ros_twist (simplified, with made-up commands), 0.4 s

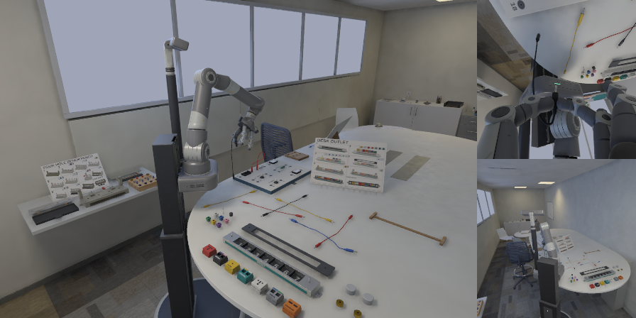R 286 195 284, -49 -44 -75, 51 -84 17, 4, tips 0 -17 159, 30 93 177, 0 10 161, -30 94 177. Base. Camera 197 -1453 798, 5 94 -35, 100 -7 -2

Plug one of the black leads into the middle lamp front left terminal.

twist: {linear: {x: 0.081, y: 0.050, z: -0.094}, angular: {x: 0.00, y: 0.00, z: 0.00}}
gripper: {position: 0.000}
thumb: {thumb_x: 0.000, thumb_y: 0.002, thumb_z: -0.003}
index: {index_x: 0.000, index_y: 0.000, index_z: 0.000}
middle: {middle_x: 0.000, middle_y: -0.003, middle_z: -0.005}
ring: {ring_x: 0.000, ring_y: 0.000, ring_z: 0.000}
cmd_vel: {linear: {x: 0.000, y: 0.000}, angular: {z: 0.000}}
